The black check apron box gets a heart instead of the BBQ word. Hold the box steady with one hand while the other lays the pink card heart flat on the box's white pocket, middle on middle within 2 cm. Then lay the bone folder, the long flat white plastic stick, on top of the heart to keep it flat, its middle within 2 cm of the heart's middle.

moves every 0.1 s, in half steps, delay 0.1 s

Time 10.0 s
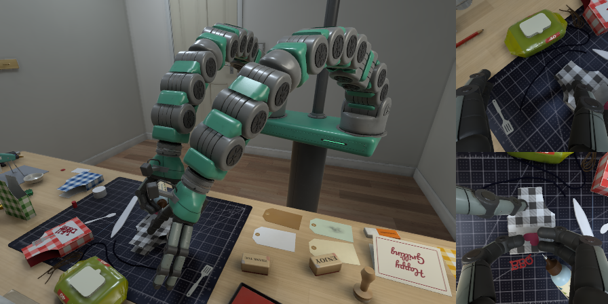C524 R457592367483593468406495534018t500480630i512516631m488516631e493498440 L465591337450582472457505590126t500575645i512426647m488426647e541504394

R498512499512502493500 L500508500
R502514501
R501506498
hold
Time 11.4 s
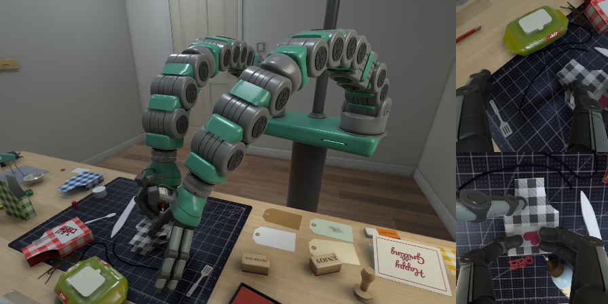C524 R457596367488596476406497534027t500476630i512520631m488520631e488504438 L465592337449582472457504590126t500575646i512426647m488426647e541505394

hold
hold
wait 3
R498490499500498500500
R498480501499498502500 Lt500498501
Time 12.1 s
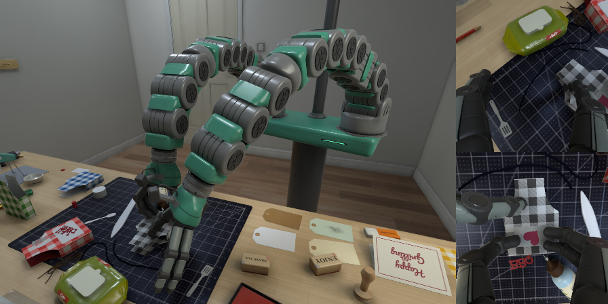C524 R457596367488596476406497534032t500475630i512524631m488524631e488504438 L465593337449582472457504590126t500575645i512426647m488426647e541505394

R489468510498494506500
R479466515497488510500 L500500500
R465472524495484511500 L502488501
R458482532495482511500 L504470499t500498501
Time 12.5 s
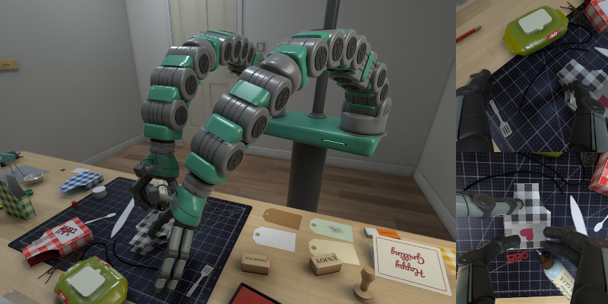C524 R454589369485595474404493528032t500475630i512524631m488524631e489497441 L465592338450582472457504590126t500575645i512426647m488426647e541504394

R448490540495480513500 L518452494498500499500t500500501
R444496541494480515500 L538444489t500501500
R441504542494480515500 L563446481
R442502541494482515500 L578452477
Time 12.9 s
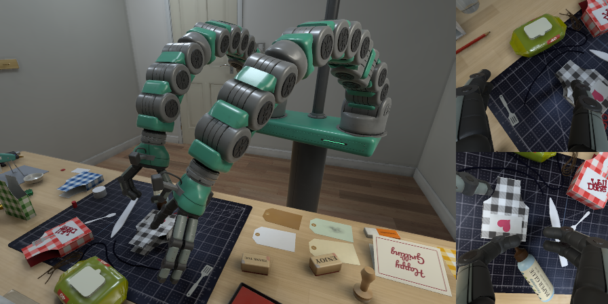C524 R445588376481593468402486517032t500475630i512524631m488524631e487493446 L469585337450582472457505590126t500574646i512426647m488426647e545498394

R451510537496484514500 L589466476
R461514529497486512500 L589464476
R472514521497490510500 L585466475
R479512515498492506500 L573472480
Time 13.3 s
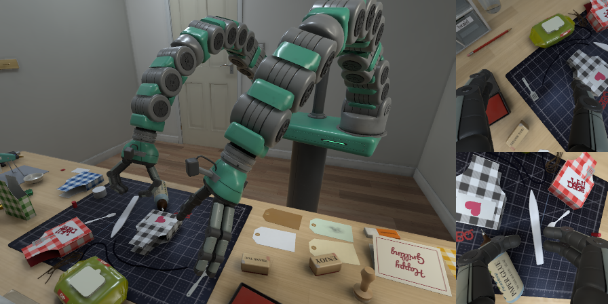C524 R434589383476590463403477506032t500475630i512524631m488524631e482491452 L486576331449581471457505590126t500575646i512426647m488426647e559487391

R490506506 L556474482
L540484488
R500500500499500502500 L522494493
R500500500
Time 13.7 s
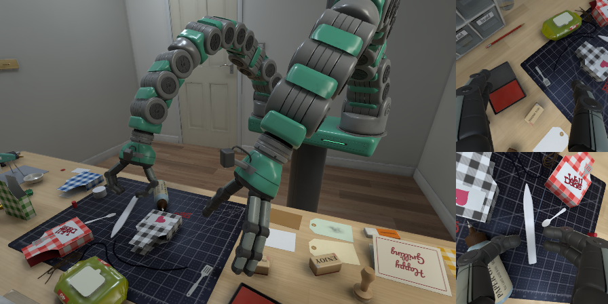C524 R431590386476589461403474502032t500475630i512524631m488524631e481492453 L499570328450581471457505590126t500575646i512426647m488426647e570481389

hold
hold
R499506496506500493500t500501500i500499500m500499500
R498514491514500487500
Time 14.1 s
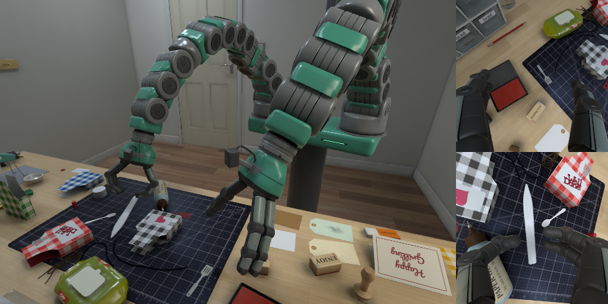C524 R431591385476590462403475502032t500475630i512524631m488524631e480493453 L500570328450582471457505590126t500575646i512426647m488426647e570481389

R497520489521500483500
R492522490525500482500
R490522491525502482500e452562471
R492518492521502483500e459564467
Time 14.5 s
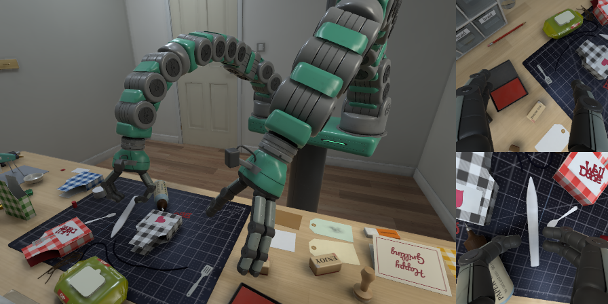C524 R431595384488597478401488499031t500476630i512523631m488523631e471503448 L500570328450582471457505590126t500575646i512426647m488426647e570481389

R494520492519500484500e469572467
R493524494518500488500 L500500500
R495526495515500491500e487584470
R497526497e497556479
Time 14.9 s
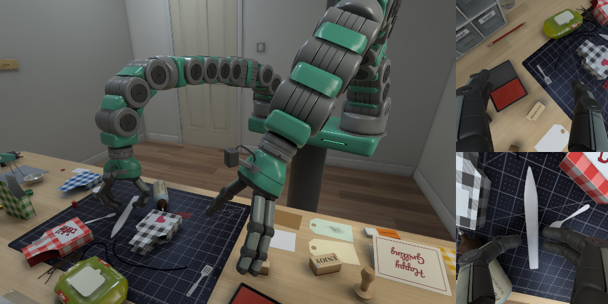C524 R429599383497599489400496499031t500476630i512523631m488523631e466515443 L500570328450582471457505590126t500575646i512426647m488426647e570481389

R501524498502500499500e504526486 L500500500
R500514500e503506495
R502510499500500500500e503504497
hold
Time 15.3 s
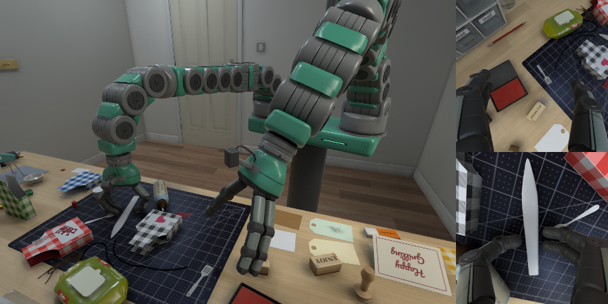C524 R429603383498600491400498499030t500476629i512523631m488523630e466522440 L500570328450582472457505590126t500575646i512426647m488426647e570481389

L500500500
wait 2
Rt500504501i500495500m500496501
hold
Ri500495500
R500510500t500503500i500495500m500496501
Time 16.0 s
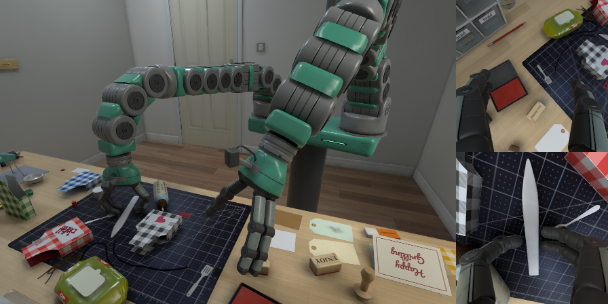C524 R429603383498600491400498499026t500478629i512520631m488522630e466522440 L500570328450582471457505590126t500575646i512426647m488426647e570481389

Ri500495500m500496501
Ri500495500m500496501
Rt500503501i500495500m500496501
Rt500503501i500495500m500496501
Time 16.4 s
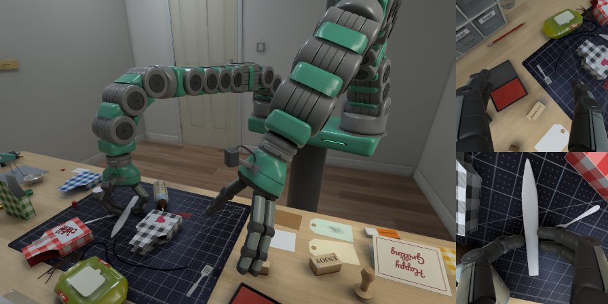C524 R429603383498600491400498499019t500480629i512515631m488518629e466522440 L500570328450582472457505590126t500575646i512426647m488426647e570481389

Rt500504501i500495500m500496501
Rt500499501i500499500m500496501
Ri500500499m500496501
Rm500496501
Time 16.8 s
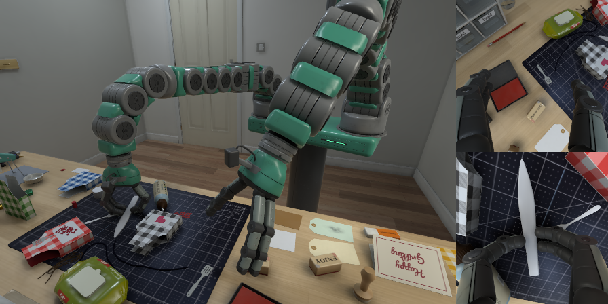C524 R429603383498600491400498499014t500482629i512512631m488514630e466522440 L500570328450582472457505590126t500575646i512426647m488426647e570481389

Rm500496501
Rt500501501i500499500m500501501
Rt500504499i500497499m500499500
hold
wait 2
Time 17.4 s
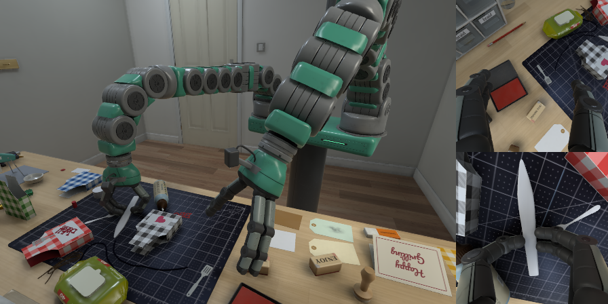C524 R429603383498600491400498499014t500482628i512512630m488513629e466522440 L500570328450582472457505590126t500575646i512426647m488426647e570481389

R500494500
R502478501500498500500
R505456497500490500500
R508442494502480501500t500504499i500495498m500497499
R518442488501472502500t500505499m500496499
